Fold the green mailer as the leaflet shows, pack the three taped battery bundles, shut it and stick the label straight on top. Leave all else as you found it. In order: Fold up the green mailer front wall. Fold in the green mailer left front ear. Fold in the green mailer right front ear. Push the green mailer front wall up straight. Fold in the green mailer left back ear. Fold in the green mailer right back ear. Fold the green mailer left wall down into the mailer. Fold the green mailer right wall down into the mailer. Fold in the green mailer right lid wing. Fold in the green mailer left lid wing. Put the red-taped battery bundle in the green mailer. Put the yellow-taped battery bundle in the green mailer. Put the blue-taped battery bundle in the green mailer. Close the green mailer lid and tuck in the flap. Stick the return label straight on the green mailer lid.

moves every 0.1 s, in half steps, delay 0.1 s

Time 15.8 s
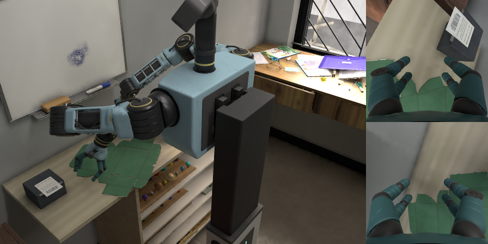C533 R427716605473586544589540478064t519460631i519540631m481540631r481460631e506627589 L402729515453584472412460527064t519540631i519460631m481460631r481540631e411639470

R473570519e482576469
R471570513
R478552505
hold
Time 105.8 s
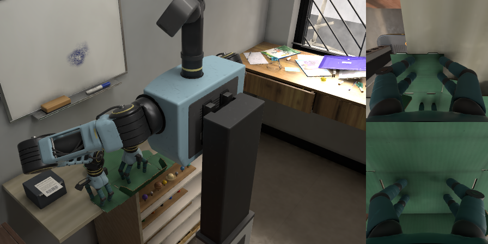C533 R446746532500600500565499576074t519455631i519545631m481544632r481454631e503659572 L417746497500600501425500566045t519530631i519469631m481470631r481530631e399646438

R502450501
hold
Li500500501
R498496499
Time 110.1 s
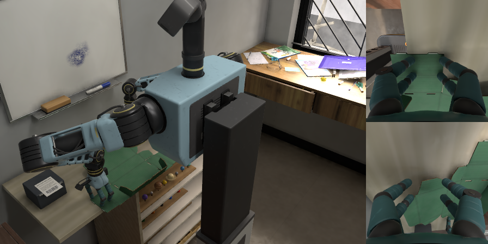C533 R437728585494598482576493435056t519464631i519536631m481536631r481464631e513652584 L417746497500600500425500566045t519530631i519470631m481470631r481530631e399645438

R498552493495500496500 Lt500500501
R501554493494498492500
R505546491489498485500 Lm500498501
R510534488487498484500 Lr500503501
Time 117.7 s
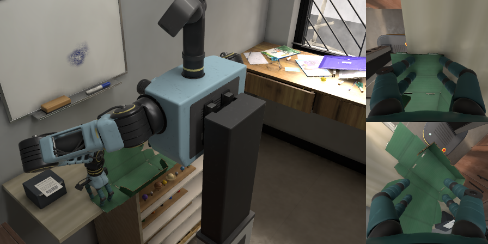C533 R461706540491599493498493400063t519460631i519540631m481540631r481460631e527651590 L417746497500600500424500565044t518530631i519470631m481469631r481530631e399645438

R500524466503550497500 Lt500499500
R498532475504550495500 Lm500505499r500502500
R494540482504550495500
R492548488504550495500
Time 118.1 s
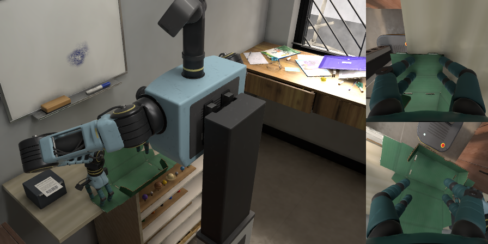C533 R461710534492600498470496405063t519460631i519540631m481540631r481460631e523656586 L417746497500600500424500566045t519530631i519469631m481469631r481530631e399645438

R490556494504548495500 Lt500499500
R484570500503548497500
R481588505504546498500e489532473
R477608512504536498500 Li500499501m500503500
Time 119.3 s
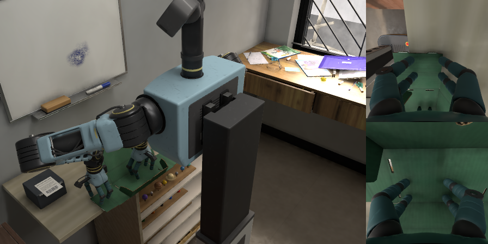C533 R454746537496600503433500426063t519460630i519539631m481540631r481460631e519670574 L416742496500600500424500565045t519529631i519468632m481473632r481532632e399644437

Ri500501501 L502496501m500497500
hold
Ri500502501
L496502502505502494500t500490500i500511500m500506500r500489500
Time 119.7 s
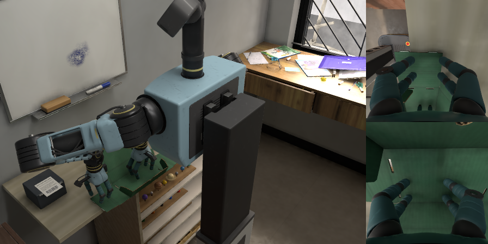C533 R454746537497600503433500426063t519460631i519539631m481540631r481460631e518670574 L417742496500600500424500565045t519530631i519469632m481470631r481531631e399643436

L486506507516502484500m500506500
Ri500503501 L475508511525502476500t500495500i500506500r500494500
L468508513532502472500t500496500i500504500m500506500r500496500
Rt500499501 L457508524533502473500t500497499i500504499m500504499r500496499
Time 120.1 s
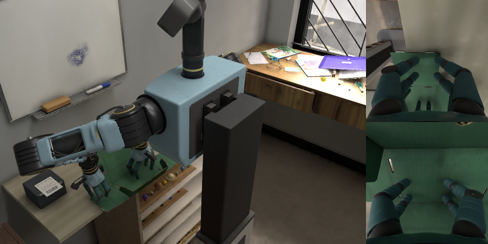C533 R454746537497600503433500426063t519460631i519539631m481540631r481460631e518670574 L415743498509599508425501566028t519522631i519478632m481475631r481522631e399643433

L444506542529502477500t500493498i500510497m500508497r500491497
L454504561523500485500t500499500i500501500m500502500r500499500e501512527
Ri500504501 L489502579i500499500
L525500567m500499501
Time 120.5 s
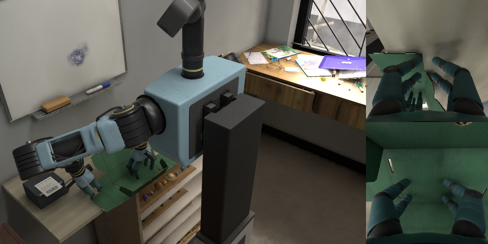C533 R454746537497600503433500426063t519459631i519539631m481540631r481460631e518670574 L407744505521595523426501567019t519518630i519483630m481481630r481517630e399644431

Ri500505501 L543502533
L548500496500500500500
Rt499499501i500505501 L544496472
L544490466
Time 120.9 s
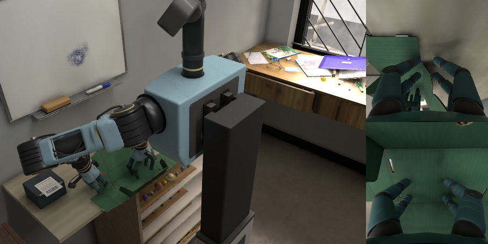C533 R454746537497600503433500426063t519460631i519540631m481540631r481460631e518669573 L413744510522595524426500567023t519520631i519480631m481480631r481520631e399646436

L546484473
L548482486
Rt500499500 L552482500
Ri500506500 L552484512r500497499
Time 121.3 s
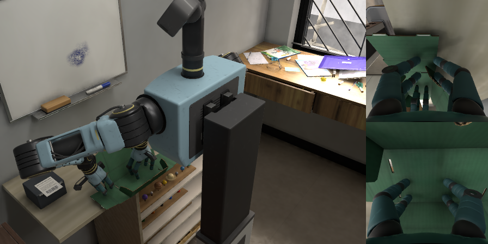C533 R454746537497600503433500426063t518460632i519539631m481540631r481460631e518669574 L420742506522595524426500567023t519520631i519480631m481480631r481522632e399644432

L552486525
Ri500507500 L546492536r500496498
L537498544e501512545
L526506550r500497499e502512551
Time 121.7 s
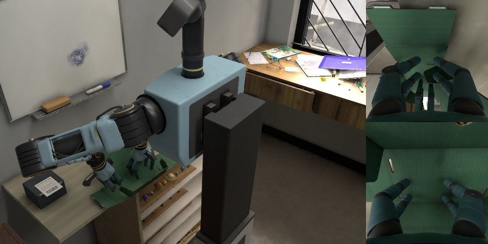C533 R454746537497600503433500426063t519460631i519539631m481540631r481460631e518669574 L428740510522595524426500567023t519520631i519480631m481480631r481520631e399645434

L515512554e504512555
L508512546
Rt500498500 Lr500501501
Ri500507500 L504500501r500502501
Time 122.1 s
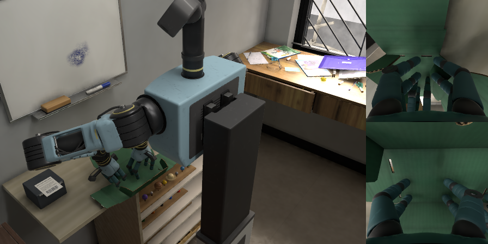C533 R454746537497600503433500426063t519460631i519540631m481540631r481460631e518670574 L431741518522595524426501567023t519520631i519480631m481480631r481517630e400647443

Ri500507501 L508494468
L508482450r500503501
L502464447
L496448458
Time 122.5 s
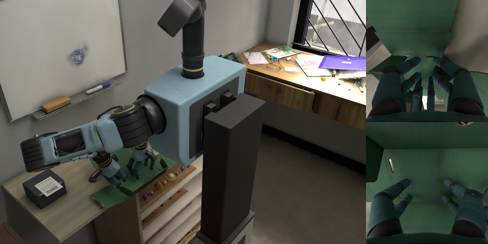C533 R454746537497600503433500426063t519460631i519540631m481540631r481460631e518670574 L432740513522595524426500567023t519520631i519480631m481480631r481519631e400646440

Rt499497501i500508501 L492436470
L491442482
L495462491
L497482497
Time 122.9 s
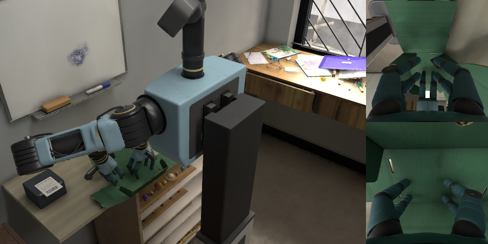C533 R454746537497600503433500426063t518460631i519540631m481540631r481460631e519670574 L430730508522594525426500567023t519520631i519480631m481480631r481520631e398641432

hold
Ri500509500
hold
hold
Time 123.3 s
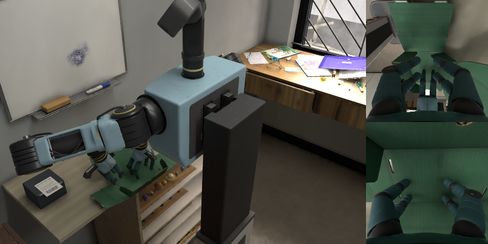C533 R454746537497600503433500426063t518460631i519540631m481540631r481460631e518670574 L430729508522594524426500567023t519520631i519480631m481480631r481520631e398640431

Rt500496501
Le507520488
Le517542473
Le527560465
Ri500508500 Le533568460
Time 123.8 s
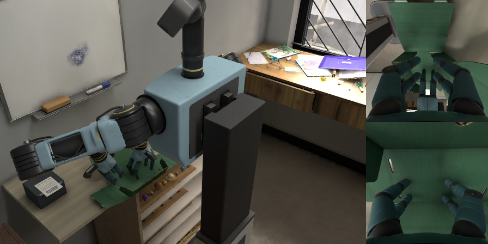C533 R454746537497600503433500426065t518460632i519541631m481540631r481460631e518670574 L430729508522594524426500567023t519520631i519480631m481480631r481520631e399643429

Rt500497500 Le538570464
Le544570466
Le548570470
Le553570474
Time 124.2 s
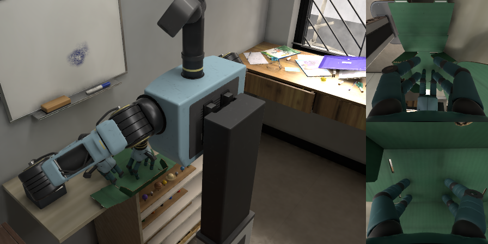C533 R454746537497600503433500426065t519460631i519541631m481540631r481460631e518670574 L430729508522594524426501567023t519520631i519480631m481480631r481520631e405654423

Rt500496500 Le558572478
L502500501e564572483
Le573574488
Ri500507499 L500500497500496500500t500509500i500492500m500492500r500508500e574568489
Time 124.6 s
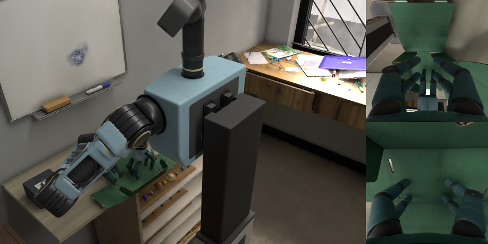C533 R454746537497600503433500426065t519460631i519541631m481540631r481460631e518670574 L430729508523594524426501567023t519520631i519480631m481480631r481520631e414665419

L499498486498482496500t500520500i500480500m500480500r500520500e558544481
L496496476496468492500t500531500i500469500m500469500r500531500
Ri500504500 L497492469493458489500t500526500i500472500m500473500r500527500
L496492468495456488500
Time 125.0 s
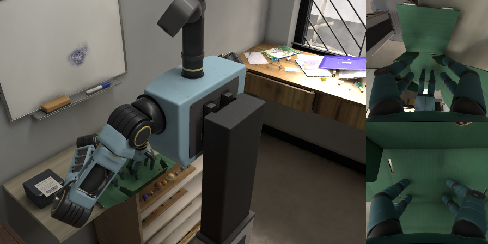C533 R454746537497600503433501426068t519459631i519544630m481540631r481460631e518670573 L429729505523594526419504559066t519543632i519460632m481460632r481541632e424674416

Ri500502501 L496490468493454486500
L496492468494454485500
Ri500501501 L497494466494454485500
Ri500500501 L497496466493456486500
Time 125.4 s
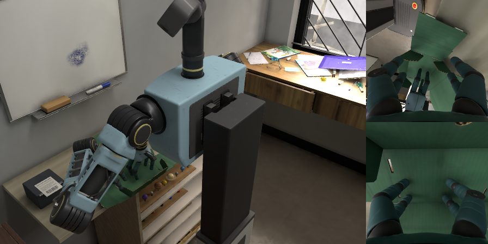C533 R454746537497600503433500426068t519459631i519544631m481540631r481460631e518670573 L428727500523593528407512536090t519553631i519447631m481448631r481553632e426672410

L498500467493456486500
Rt500498501i500499501 L501504467493456486500
Ri500499501 L503508469494454485500
Ri500498501 L506510468494454485500
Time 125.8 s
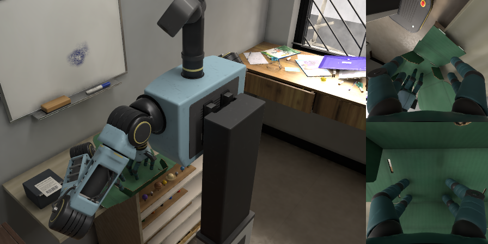C533 R454746537497600503433500426068t519459631i519543631m481540631r481460631e518670573 L428727494523592531403521510090t519553631i519447631m481447631r481553632e428669403

L506512468494454485500
Rt500499501i500497501 L506514468493454486500
L506514468493454486500
Ri500496501 L506514468495456488500
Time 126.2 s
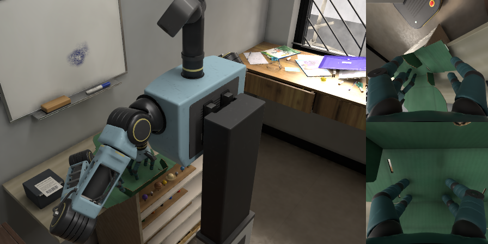C533 R454746537497600503433500426068t519459631i519543631m481540631r481460631e518670573 L428729489522591534406529484090t519553631i519447631m481447631r481553632e431666397

L506514468495456488500
Ri500497500 L506514468493456486500
Rt500503500i500494500m500495500r500505500 L506514468493454486500
Rt500507500i500489500m500489500r500511500 L507514470494454485500
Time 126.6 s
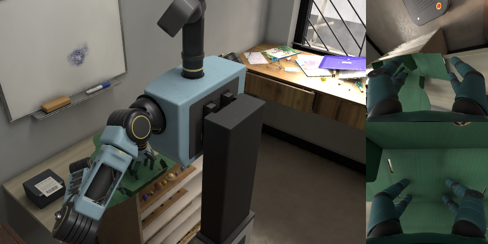C533 R454746537497600503433500426068t519458631i519543631m481540631r481460631e518670573 L429732483520591537415535460090t519553631i519447631m481447631r481553632e435663392

L506514468493454486500
Rt500507500i500489500m500495500r500505500 L506514468493454486500
Rt500505500i500491500m500501500r500499500 L506514468493454486500
Rt500503500i500492500m500505500r500496500 L506514468493454486500
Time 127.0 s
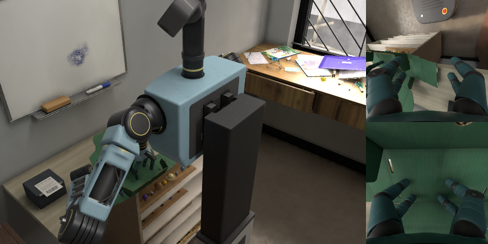C533 R454746537497600503433500426067t518460631i519543631m481531631r481469631e518670573 L430734478518590539432540438090t519553631i519447631m481447631r481553632e440661388

Ri500494500m500505500r500495500 L506514468493456486500
Rt500502500i500495500m500505500r500495500 L506516468496454486500
Rm500504500 L506516468496454486500
Ri500496500r500497500 L509518471500454487500
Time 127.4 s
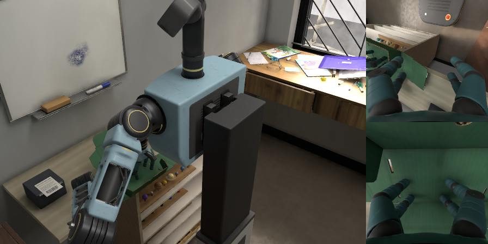C533 R454746537497600503433500426067t518459630i519542630m481536631r481464631e518670573 L430736473515590540454543422090t519553631i519447631m481447631r481553632e446660384

Rm500502500 L512522476505456488500e574506489
Rt500501501m500502500r500498500 L515528482511456491500
L520534485516458493500
Ri500497501 L523536488521458497500
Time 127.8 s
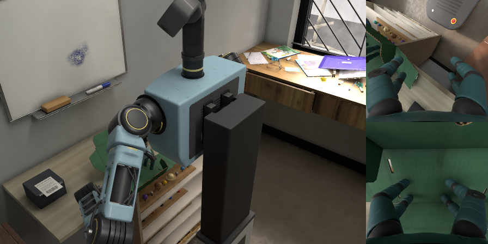C533 R454746537497600503433500426067t518459630i519542630m481538631r481462631e518670573 L432740469510588547478548415090t519553631i519447631m481447631r481553632e457660382

L523538491524460496500
L524540494525460498500
L524546494527460499500
Rr500499500 L522560495527462499500e520506507
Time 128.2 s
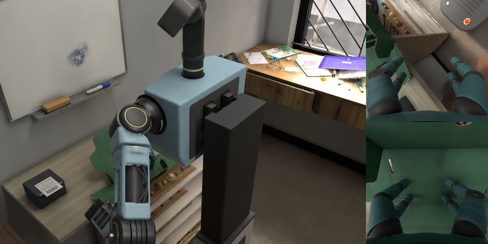C533 R454746537497600503433500426067t518459631i519543630m481539631r481461631e518670573 L435747467500580560499560420090t519553631i519447631m481447631r481553632e469660382

L517586501526470501500e480526515
L505600504519478503500e471544528
L487578513509486502500e464544530
L476544522e461532522
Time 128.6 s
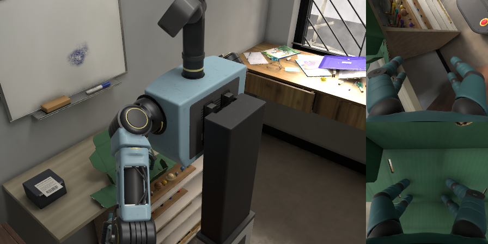C533 R454746537497600503433500426067t518459631i519543631m481539631r481461631e518670573 L437760468489571570511571430090t519553631i519447631m481447631r481553631e470664384

L470516530e450518513
L472498531500502500500e448508506
L476472522499510502500e452488492
L487448513499518502500
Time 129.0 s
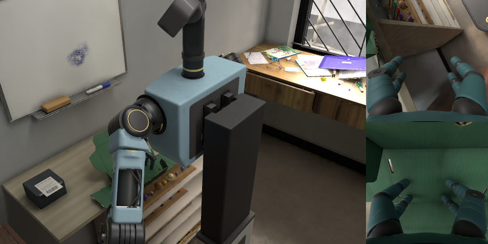C533 R454746537497600503433500426067t518459631i519543631m481539631r481461631e518670573 L433763472488571570512571431090t519553631i519447631m481447631r481553632e463668387

L494434508497528500500
L496430507496536499500e431452476
L497432510496542499500e419450482
L497442510494540501500
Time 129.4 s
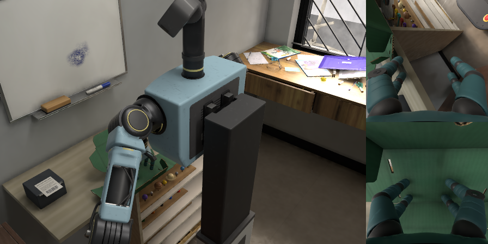C533 R454746537497600503433500426067t518459631i519543631m481539631r481461631e518670573 L431753473499572570501570428090t519553631i519447631m481447631r481553632e456663384

L498462509497528500500
L501480506
hold
hold
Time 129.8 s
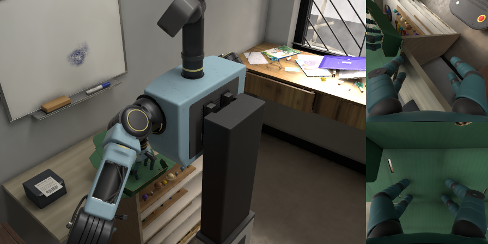C533 R454746537497600503433500426067t518459631i519542631m481539631r481461631e518670573 L431746474509573568490568428090t519553631i519447631m481447631r481553632e446657383

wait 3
L503500503
hold
hold
Lm500499500
hold
hold
L499492507497516500500t500493500i500508500m500508500r500493500
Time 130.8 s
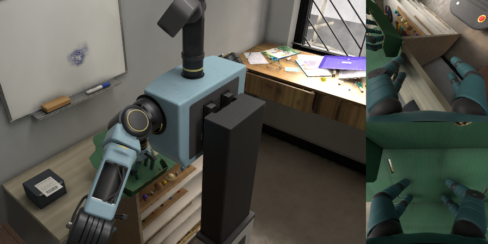C533 R454746537497600503433500426067t518459631i519542631m481539631r481461631e518670573 L431746475509573568490568428090t519553631i519447631m481447631r481553632e446657383

L495484512497530500500t500489500i500512500m500511500r500489500
L490478518496542502500t500489500i500512500m500511500
L487476518496544502500t500489500i500511500m500511500r500490500
L489476519496546502500t500489500i500512500m500511500r500489500
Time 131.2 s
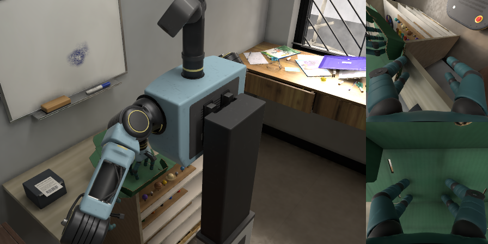C533 R454746537497600503433500426067t518459631i519542631m481539631r481461631e518670573 L431745476517574565480568429072t519544631i519456631m481456631r481545632e442657384

L489474519496546502500t500489500i500512500m500511500r500489500
L489474525497546500500t500488500i500512500m500512500r500489500
L490472528499546502500t500488500i500512500m500512500r500488500
L489468535499542502500t500489500i500512500m500512500r500488500
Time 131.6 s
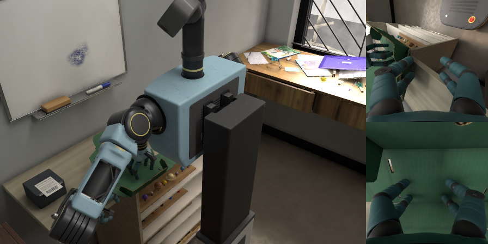C533 R454746537497600503433500426067t518459631i519542631m481539631r481461631e518670573 L429741479533575557462566435047t519531632i519468631m481468631r481534632e435658388

L489466541499538502500t500494500i500506500m500506500r500493500
L493468549498526499500t500496500i500505500m500505500r500493500
L496470554501516498500t500496499i500505499m500505499r500495499
L501472555503504497500t500499500i500502500m500501500
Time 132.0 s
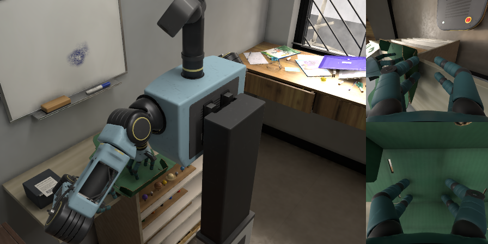C533 R454746537497600503433500426067t518459631i519542631m481539631r481461631e518670573 L427736484544576548448565444027t519521632i519478631m481479631r481523632e430662394

L504474555504498495500r500498500
L505476556504496495500t500501500
L509476557504496495500
L514478558507496495500
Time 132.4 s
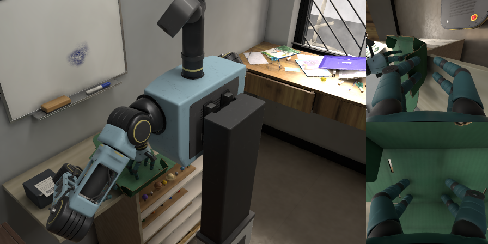C533 R454746537497600503433500426067t519459631i519542631m481539631r481461631e518670573 L427731493546574549449567446024t519520631i519480631m481481631r481520631e428666399

L518480554507496495500
L521484546
L519488534
L502490504496498505500
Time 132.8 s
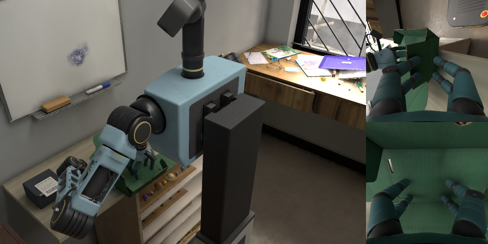C533 R454746537497600503433500426067t519459631i519542631m481539631r481461631e518670573 L430728502547571552452570447024t519520631i519480631m481481631r481520632e428670404

L481488479488498511500
L471480466479500519500i500499500
R503510503 L472474468472500524500
R505490504 L480470478470500527500
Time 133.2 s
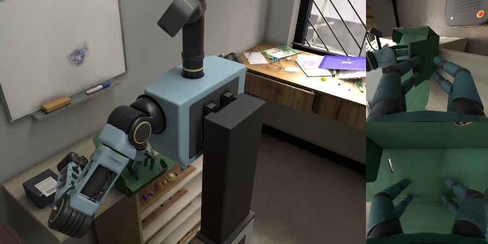C533 R454746537497600503433500426067t519459631i519542631m481539631r481461631e518670573 L428726501543576548449565443023t519520631i519480631m481480631r481520632e427668403

R505470504 L487470484471500525500
R503466503 L494476492479500519500
Ri500499500m500502500r500499500
hold
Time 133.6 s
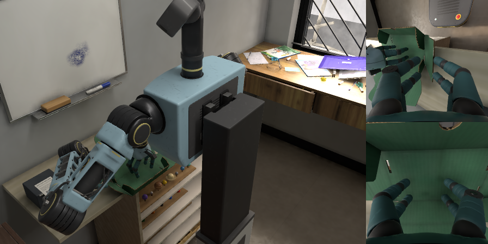C533 R454743537496600503433500426064t519460631i519540631m481539631r481461631e519669575 L424722497532588535441548435024t519520631i519480631m481480631r481520632e422664403

hold
R503498500i500501500
hold
hold
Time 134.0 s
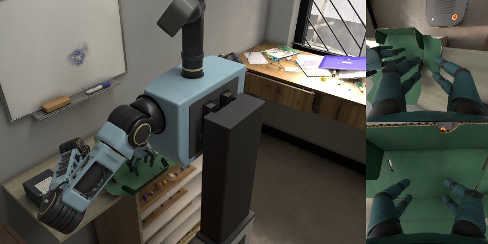C533 R454742537496600503433500426063t519460631i519540631m481540631r481460631e519668575 L424721497530589534440545434024t519520631i519480631m481480631r481520632e422664404

R510466501499492502500t500511500i500488500m500488500r500512500 Lt500510500i500490500m500490500r500511500
R517434501500480503500t500512500 L506498502499500502500
R523422506501468506500t500512500i500488500m500488500r500512500e521462541 L524496518488500511500t500509500m500491500
R527432512499460507500t500512500i500488500m500488500r500512500e527460543 L546492538478498520500
